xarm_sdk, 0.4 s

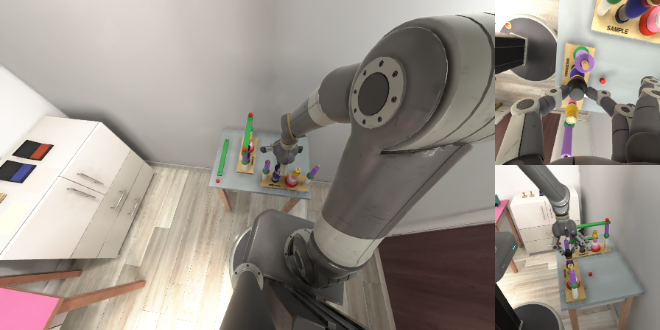R 404 145 183, 1 0 -100, 96 29 1, 28, tips 0 -28 175, 30 115 165, 0 24 177, -30 107 171. Camera 2 177 871, 46 15 -88, 31 -95 0
arm.set_servo_cartesian([404.3, 145.3, 182.6, 179.7, 0.1, 106.8])
arm.set_gripper_position(158)
arm.move_thumb(0.0, -27.6, 175.5)
arm.move_index(30.3, 114.8, 165.4)
arm.move_middle(0.0, 24.1, 177.0)
arm.move_ring(-30.3, 107.2, 170.8)

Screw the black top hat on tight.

arm.set_servo_cartesian([404.4, 144.9, 182.5, 179.6, 0.1, 153.0])
arm.set_gripper_position(112)
arm.move_thumb(0.0, -23.6, 175.0)
arm.move_index(30.3, 124.3, 157.3)
arm.move_middle(0.0, 20.1, 176.9)
arm.move_ring(-30.3, 124.3, 157.2)
